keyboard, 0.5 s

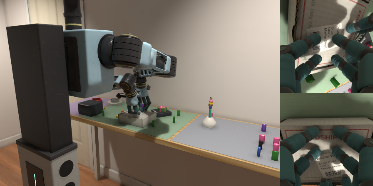R 8 378 1218, 3 100 6, 82 1 -58, 20, tips 19 -18 131, 19 18 131, -19 17 131, -19 -17 131. L -22 365 1143, 18 84 52, 28 -55 79, 15, tips 18 16 131, 19 -15 131, -19 -15 131, -19 16 131. Base. Camera 1245, 0 22 97, 100 1 0

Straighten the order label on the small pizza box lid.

R> middle 0 1 0 ring 0 -2 0 L> d1 r3 w1
